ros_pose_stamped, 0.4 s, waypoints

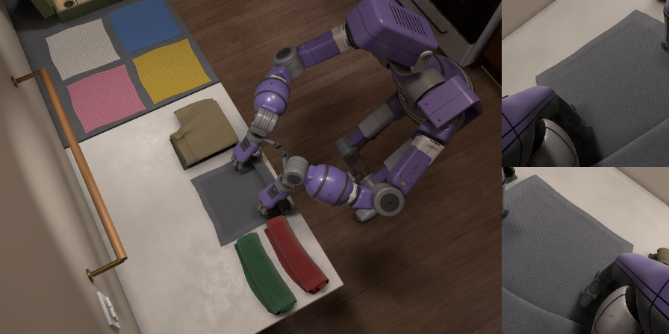R 602 -64 836, -22 4 -98, 98 -1 -22, 43, tips 15 18 124, 21 75 125, 4 75 125, -13 76 121. L 602 95 836, -22 -3 -98, -98 0 22, 43, tips 15 -18 124, 21 -76 125, 4 -76 125, -12 -76 122. Base. Camera 958 632 2415, -20 -39 -90, -89 46 0
right_pose: {position: {x: 0.6020, y: -0.0641, z: 0.8357}, orientation: {x: -0.706, y: -0.699, z: 0.065, w: 0.090}}
right_gripper: {position: 0.0425}
right_thumb: {thumb_x: 0.0151, thumb_y: 0.0178, thumb_z: 0.1243}
right_index: {index_x: 0.0209, index_y: 0.0753, index_z: 0.1253}
right_middle: {middle_x: 0.0040, middle_y: 0.0754, middle_z: 0.1253}
right_ring: {ring_x: -0.0129, ring_y: 0.0762, ring_z: 0.1214}
left_pose: {position: {x: 0.6016, y: 0.0951, z: 0.8362}, orientation: {x: 0.704, y: -0.702, z: -0.067, w: 0.088}}
left_gripper: {position: 0.0433}
left_thumb: {thumb_x: 0.0150, thumb_y: -0.0176, thumb_z: 0.1243}
left_index: {index_x: 0.0209, index_y: -0.0757, index_z: 0.1254}
left_middle: {middle_x: 0.0040, middle_y: -0.0760, middle_z: 0.1253}
left_ring: {ring_x: -0.0121, ring_y: -0.0757, ring_z: 0.1220}
base: {forward: 0.0000, left: 0.0000, turn_left: 0.000}

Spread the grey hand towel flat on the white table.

right_pose: {position: {x: 0.6245, y: -0.0639, z: 0.8381}, orientation: {x: -0.707, y: -0.704, z: -0.062, w: -0.033}}
right_gripper: {position: 0.0424}
right_thumb: {thumb_x: 0.0150, thumb_y: 0.0181, thumb_z: 0.1243}
right_index: {index_x: 0.0207, index_y: 0.0751, index_z: 0.1251}
right_middle: {middle_x: 0.0040, middle_y: 0.0756, middle_z: 0.1253}
right_ring: {ring_x: -0.0129, ring_y: 0.0764, ring_z: 0.1213}
left_pose: {position: {x: 0.6238, y: 0.0953, z: 0.8378}, orientation: {x: 0.704, y: -0.707, z: 0.060, w: -0.037}}
left_gripper: {position: 0.0430}
left_thumb: {thumb_x: 0.0148, thumb_y: -0.0180, thumb_z: 0.1244}
left_index: {index_x: 0.0209, index_y: -0.0756, index_z: 0.1254}
left_middle: {middle_x: 0.0040, middle_y: -0.0753, middle_z: 0.1253}
left_ring: {ring_x: -0.0121, ring_y: -0.0760, ring_z: 0.1220}
base: {forward: 0.0001, left: 0.0000, turn_left: 0.000}
